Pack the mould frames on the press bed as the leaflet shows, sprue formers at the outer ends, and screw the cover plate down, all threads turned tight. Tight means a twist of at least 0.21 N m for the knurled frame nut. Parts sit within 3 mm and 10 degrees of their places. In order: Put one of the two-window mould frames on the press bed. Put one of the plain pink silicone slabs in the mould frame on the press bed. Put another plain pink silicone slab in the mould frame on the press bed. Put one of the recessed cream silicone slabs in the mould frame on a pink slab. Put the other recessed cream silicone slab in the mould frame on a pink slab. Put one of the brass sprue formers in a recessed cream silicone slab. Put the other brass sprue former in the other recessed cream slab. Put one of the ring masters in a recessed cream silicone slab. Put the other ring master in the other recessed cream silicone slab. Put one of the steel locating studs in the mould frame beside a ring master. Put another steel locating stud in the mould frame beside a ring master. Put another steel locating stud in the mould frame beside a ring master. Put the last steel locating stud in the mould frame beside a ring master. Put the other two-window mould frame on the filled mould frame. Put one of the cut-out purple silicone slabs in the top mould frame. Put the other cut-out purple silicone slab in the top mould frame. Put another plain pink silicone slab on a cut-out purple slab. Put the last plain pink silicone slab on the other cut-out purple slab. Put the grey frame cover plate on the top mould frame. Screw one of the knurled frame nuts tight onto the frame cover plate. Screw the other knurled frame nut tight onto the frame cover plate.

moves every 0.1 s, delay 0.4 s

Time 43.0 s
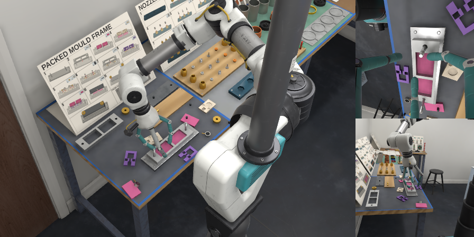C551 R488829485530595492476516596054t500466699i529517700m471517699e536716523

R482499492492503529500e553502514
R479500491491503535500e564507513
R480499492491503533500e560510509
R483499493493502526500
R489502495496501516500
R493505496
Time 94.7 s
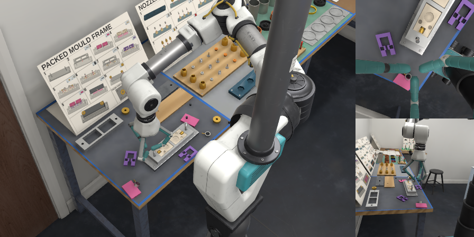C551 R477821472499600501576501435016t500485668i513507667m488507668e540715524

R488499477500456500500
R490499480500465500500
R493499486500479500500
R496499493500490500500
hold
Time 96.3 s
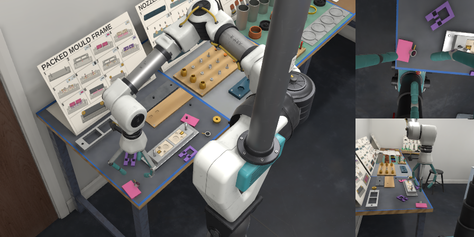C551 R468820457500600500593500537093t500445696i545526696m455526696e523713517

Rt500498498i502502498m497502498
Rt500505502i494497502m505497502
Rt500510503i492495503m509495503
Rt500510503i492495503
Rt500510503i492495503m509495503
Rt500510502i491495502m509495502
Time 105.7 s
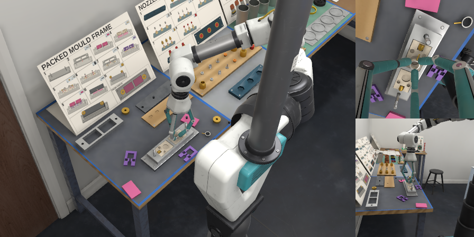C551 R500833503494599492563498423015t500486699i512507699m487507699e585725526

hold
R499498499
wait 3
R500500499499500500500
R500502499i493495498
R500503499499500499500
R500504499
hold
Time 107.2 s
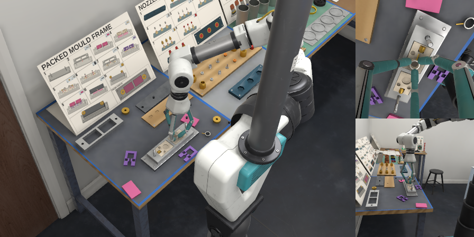C551 R500834503494599491564497423015t500486699i513506700m487507699e584726526

R498501497504500496500
R499500498503500498500t500505499i493497497
hold
hold
hold
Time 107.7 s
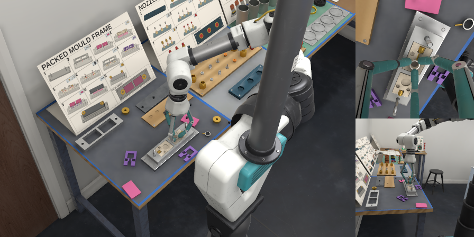C551 R500835503498600495563497423015t500486699i513506700m487507699e581726526

Rt500504499i494497498m506496498
Rt500502499i497499499m502498499
Rt500499500i501500500m499500500
Ri501500500m499501500
Rt500498500i502501500m499501500
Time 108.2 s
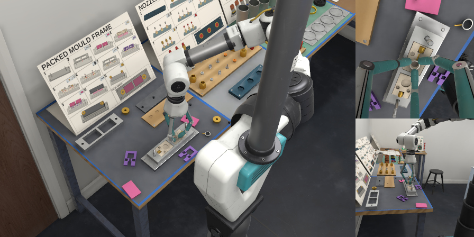C551 R500835503499600497563498423015t500486699i513507699m487507699e578726526

Rt500497500i502501500m498501500
Rt500496500i503502500m498501500
Rt500496500i503502500
Ri503502501
R499498499t500498501
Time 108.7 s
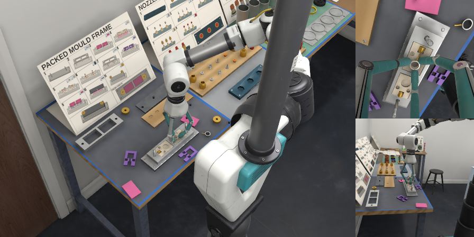C551 R500835503499600497563498423018t500485699i514507699m485509700e579726526

R499496499t500498501
R499492499i502501500
R500489498i500500499
R500490498i499500500
Rt500501500
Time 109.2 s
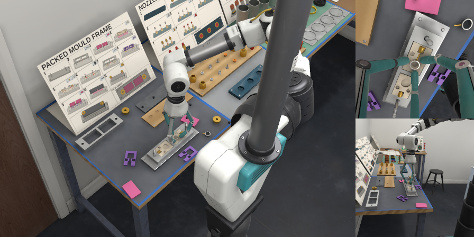C551 R500835503499600497563498423025t500481699i517509699m484509700e579726526

R500497499
hold
hold
hold
hold
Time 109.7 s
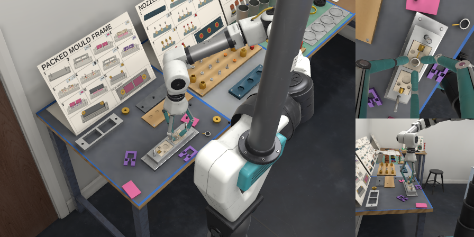C551 R500832503499600497563498423025t500481700i517510700m484509700e579725527

R501499499
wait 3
R504487500500502500500
R511475502500505499500
R527470506501512499500
R543474509501518499500
R555486513501522499500
R559498515501523500500
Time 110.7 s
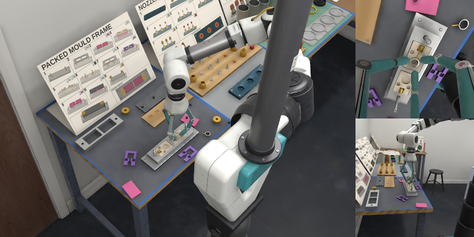C551 R501831503499600497563498422025t500481700i517510700m484509700e580724527

R554516513501522499500
R544529510501519499500
R527535505501513499500
R514532502e502506498
R504520499e497503501
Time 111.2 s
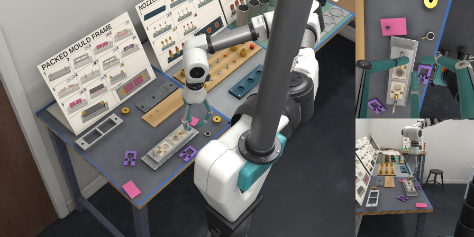C551 R518823508499600499542499409025t500481700i517510700m484509700e600718523

R501509499
hold
hold
hold
R500503499500499500500
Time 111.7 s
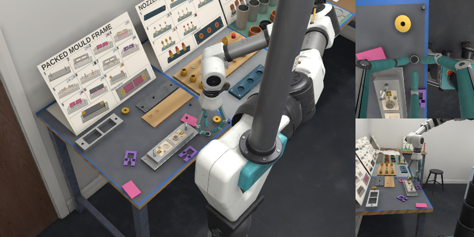C551 R530836511500600499525499403025t500481700i517510700m484509700e607719520

R500507500
R500510500500498500500
R500510499
R500508499
R500506498
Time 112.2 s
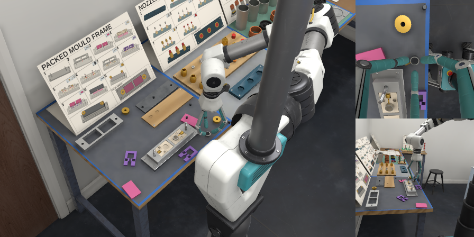C551 R530837511500600500525500403025t500481700i517510700m484509700e607720520

hold
R500501498
hold
hold
hold
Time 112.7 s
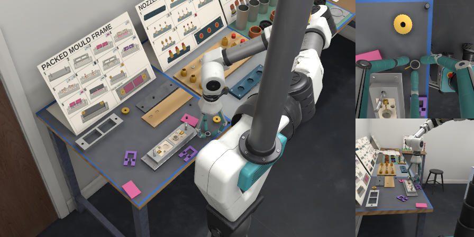C551 R530841511500600499527499404025t500481700i517510700m484509700e605721521

Rt500505500i495497500m504497500
hold
Rt500506500i495497500m505497500
Rt500501500i499499500m501500500
Rt500505498i494496497m506497497
Rt500506498i492495497m508496497
Ri492496497
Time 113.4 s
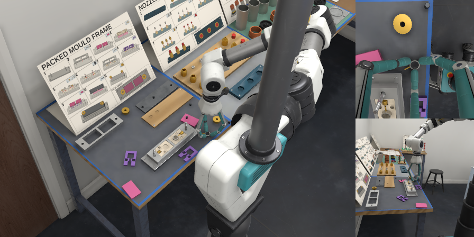C551 R530841511500600500527500404018t500485700i513508700m486508700e605721521

R500497499t500505498
R500495499
R500492499
R499485498501499499500
R496475496500496499500
R486467492500487499500
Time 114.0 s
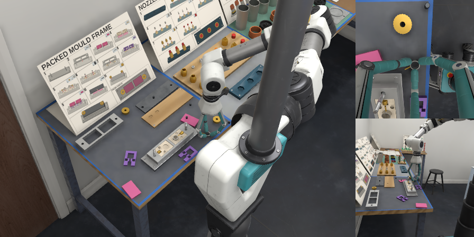C551 R530841511500600500527500404015t500486699i512507699m487507699e605721521

R472465486500476498500
R459472480500466496500
R450481476500461495500e443504517
R446491473500459495500e434505516
R445496472501459496500
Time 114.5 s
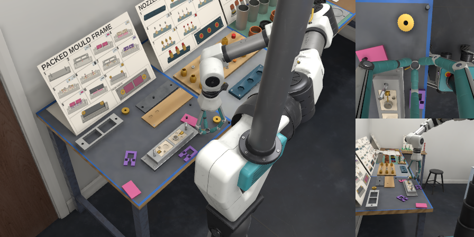C551 R529834511501600500532500405015t500487699i512507699m487507699e606719521

R446501472502459497500
R448505472502460497500
R455511476502467498500
R467516482501477499500
R482516489501488500500
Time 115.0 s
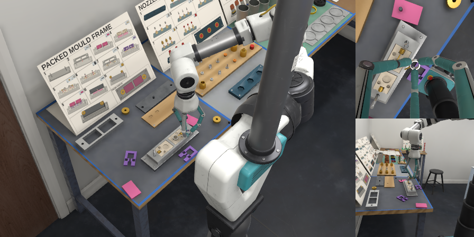C551 R509826501506600502577496436015t500487699i512507699m487507699e582721527

R493510495
hold
hold
R500499499500500500500
hold
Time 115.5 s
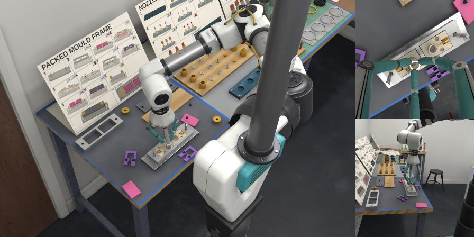C551 R491832493508599507597494475015t500487699i512507699m487507699e558726526

hold
R499500498500498499500
R499500499499496498500
R499501499499495497500
R499501499499495497500
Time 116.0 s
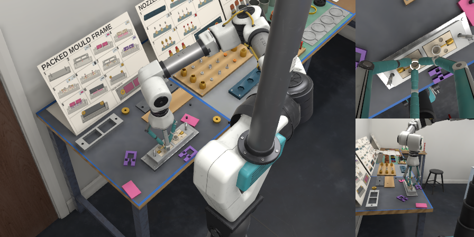C551 R491833493507599507597495476015t500487699i512507699m487507699e558727526

R499502499
R499503499
R500503499
Rt500503499i492496497m508496497
R500501498499500501500
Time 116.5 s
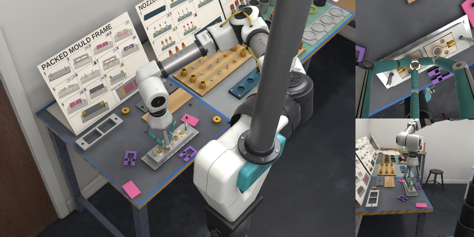C551 R491833493510599507598491482015t500487699i512507699m487507699e556727526

R500500498498500501500
R501500499496500503500
R502500501495500505500
hold
hold
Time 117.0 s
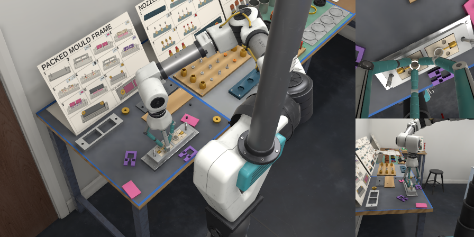C551 R491835493510599506598491483015t500486699i512507699m487507699e555727526

hold
hold
Rt500502500i496498499m504498499
Rt500499500i500499500m501500500
Ri501500500m499500500
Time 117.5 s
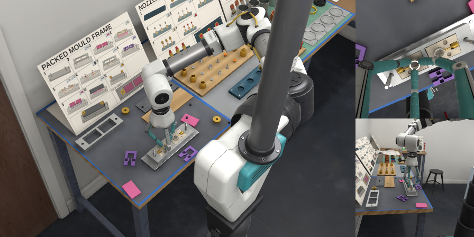C551 R491835493505600501598495483015t500486699i512507699m487507699e561728526

Rt500498500i501501500m499501500
Rt500497500i501501500m498501500
Rt500497500i502501500m498501500
Rt500497501m498501500
Rm498501500
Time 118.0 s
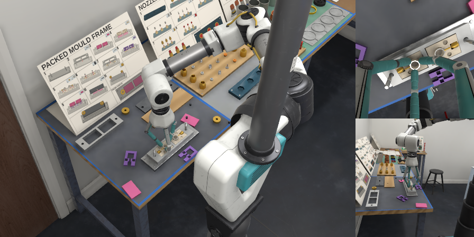C551 R491835493505600501598495483018t500485699i514508700m486508699e561728526

R500498498t500497501
R500497498t500497500
R500494499
R500490499i501501500e503493502
R500489499t500501500e503492502
hold
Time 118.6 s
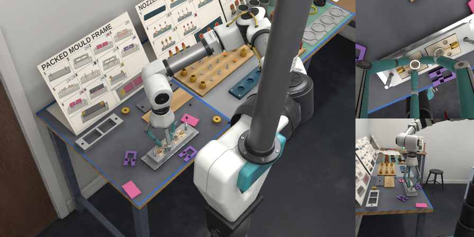C551 R491835493505600501598495483024t500482699i516509700m483509699e561728526

hold
Rt500500501
hold
hold
R504490507500504500500t500505500i495497500m504498500
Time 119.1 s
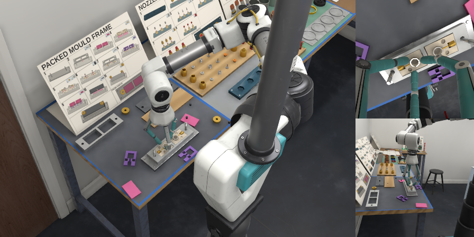C551 R491832493505600501598495483025t500481700i517510700m483509699e561725527

R510482517500510501500
R519481534500518502500t500502499i498499499m501500499
R527487547500525502500t500506498i493496497m507496498
R531495556500529502500t500501500i500499500m501499500
R533500559500531502500i501500501
R532506558501531502500
R530511553501529502500t500499500e535495495
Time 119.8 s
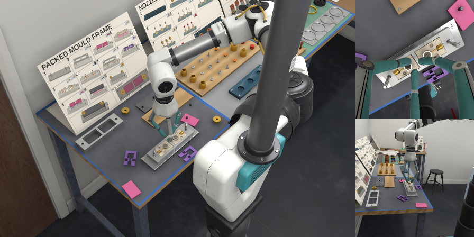C551 R493828498505600501596496473016t500486700i512507700m487508699e567723527

R523516540501521502500e521499496
R514518526501513501500e512503497
R507514512501506501500
hold
hold
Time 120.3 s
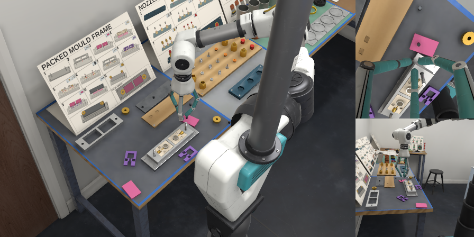C551 R508829525501600499573499432014t500487699i512507699m488507699e587721526

R500499498
hold
R500500498
R501503498
R501507498500500499500
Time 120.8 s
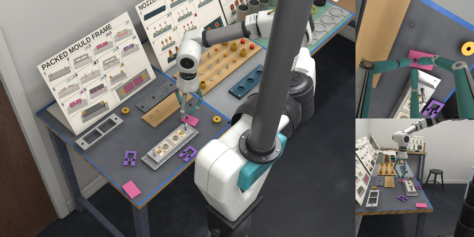C551 R511834530500600500567500426014t500486699i512507699m488507699e590721525

R501510498
R500510498
R500509499
R500506499
R500503499
hold
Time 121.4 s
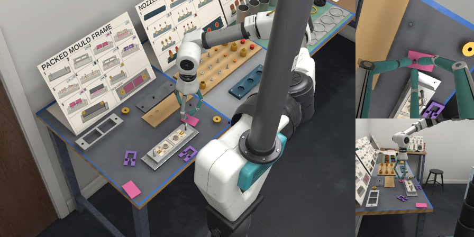C551 R511836530500600500567500426014t500486699i512507699m488507699e589722525

hold
R500499498
hold
Rt500502500i498499500m502499500
Rt500505500i496498500m504498500
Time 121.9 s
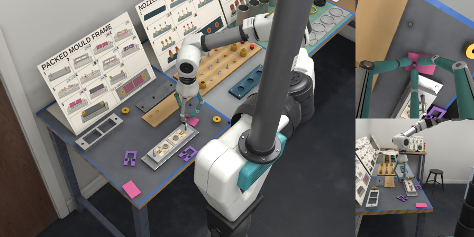C551 R511839530501600500567499426014t500486699i512507699m488507699e588724525

Ri496498500
Rt500505500i496498500m504498500
Rt500505500i495498500m504498500
Rt500501499i498499499m501500499
Rt500503498i494496497m505497498
hold
Ri495497498
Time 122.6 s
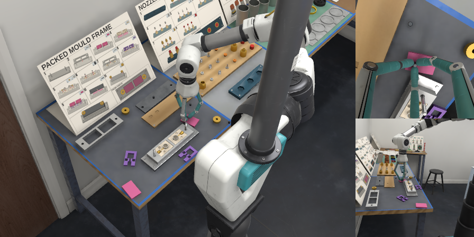C551 R511839530501600500567499426005t500492700i509505700m492505699e588724525

R500497499m505498498
R500495499
R500493499
R500489498
R500478497501501500500
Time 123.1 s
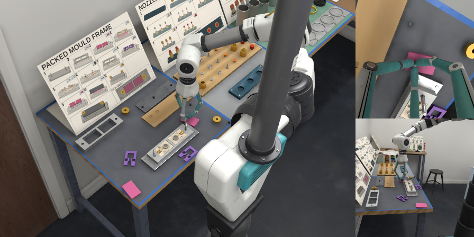C551 R511839530501600500567499426004t500492699i508504699m492504699e588724525

R499465494501502501500
R498454483503506502500
R495452469505510504500
R493464453506513504500
R491482442507515504500e496497502
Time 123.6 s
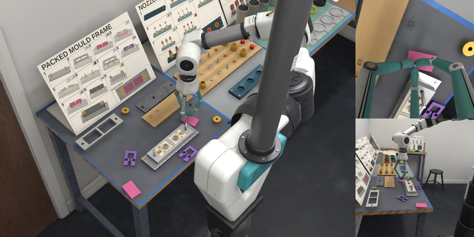C551 R511835530500600500567500426004t500492699i508504699m492504699e589722525

R491506442507515504500e483505504
R491524448506514504500e476516503
R494534464504509503500e478520501
R497534479502505501500
R499523492
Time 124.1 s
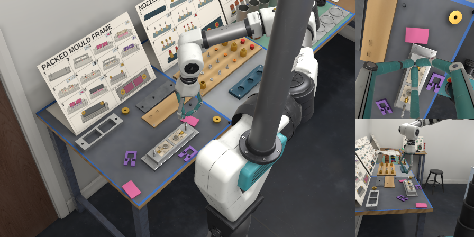C551 R508820514495600509554510416004t500492699i508504699m492504699e593718525

hold
hold
hold
hold
R500500499499500501500
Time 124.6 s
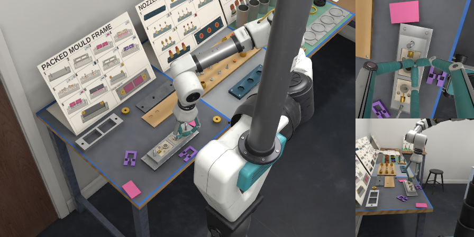C551 R506832503494599514544515411004t500492699i508504699m492504699e584724526

R500502500
R501503500499500501500
R500503499
R500502498
R500501498
R500501498
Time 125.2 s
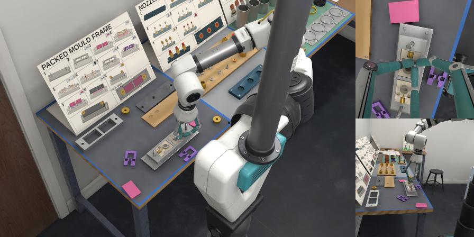C551 R506833503493599513544515411004t500492699i508504699m492504699e585725526

hold
hold
hold
Rt500502499i497499499m502499499
Rt500501500i499500500m500500501
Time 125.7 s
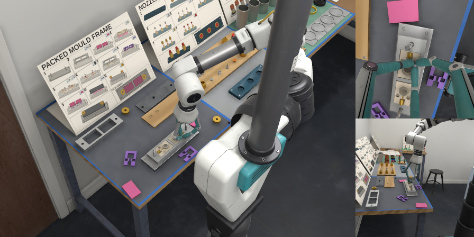C551 R506835503493599513544515411004t500492699i508504699m492504699e585725526

Rt500499500i501501500m499500500
Rt500498500i502501500m499501500
hold
hold
R500498499
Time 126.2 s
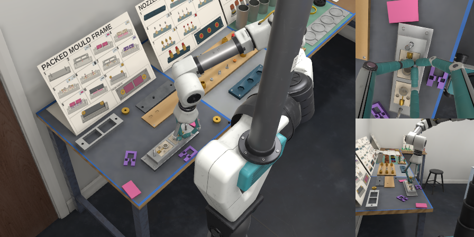C551 R506835503493599513544515411005t500492699i508504699m491505699e585725526

R500496499m499501500
R500493499i502501501
R500490498t500499500
R500489498
Ri500501500
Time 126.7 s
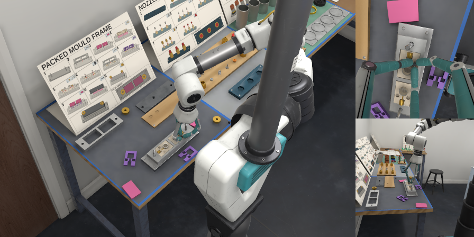C551 R506835503493599513544515411008t500490699i509505699m490505699e585725526

hold
hold
hold
R501485502499497500500t500497500i502501499m498501500
R502471508499492499500i502501500
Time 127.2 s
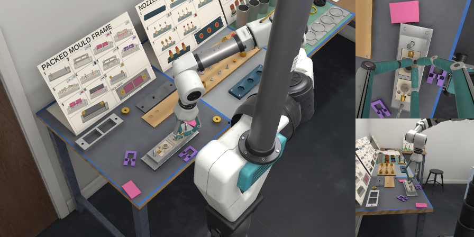C551 R506832503493599513544515411010t500489699i510505700m490506699e586724526

R505464526498479498500
R509468544497467497500
R511481560496458496500
R512493568496454496500e520486496
R512503570497453495500e506493499
R512510569498453495500
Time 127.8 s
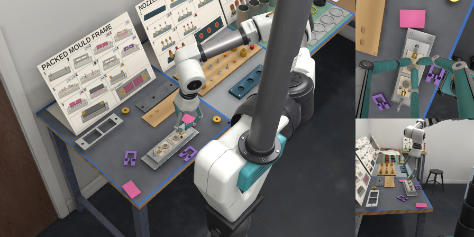C551 R507823508493599510557513418015t500486699i512507700m488507699e590720526

R511522560499455495500
R509532550500459495500
R506537532500472497500
R503534517501485498500
R502522505
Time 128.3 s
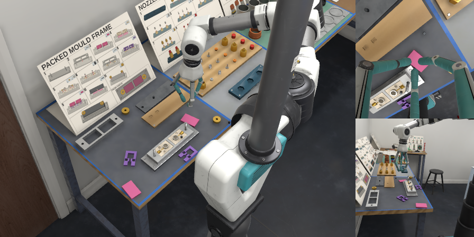C551 R512822537496600500596504471015t500486699i512507700m488507699e596715525

hold
hold
hold
R500503499
R500507499
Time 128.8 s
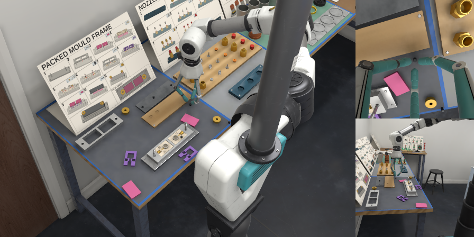C551 R515836548501600499600499502015t500486699i512507700m488507699e590721526

R500510498500500501500
R500510498
R500508498
R500506498
hold
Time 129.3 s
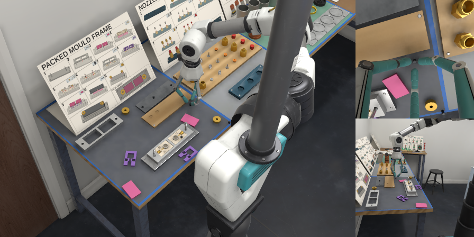C551 R515838549501600500600499502015t500486699i512507700m488507699e589721526

hold
hold
Rt500502500i497498500m502499500
Rt500504500i495497500m504498500
hold
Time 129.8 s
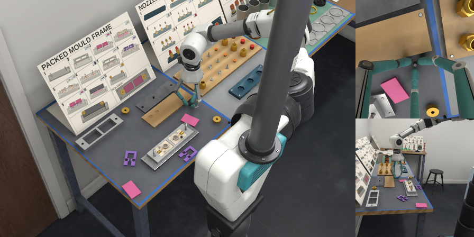C551 R515841548500600500600500502015t500486699i512507700m488507699e588723525

Rt500504500i495497500m504498500
Rt500504500i495497500m504498500
Rt500499500i499499499m501500500
Rt500503499i494497497m505497498
hold
Rt500505499m505497498
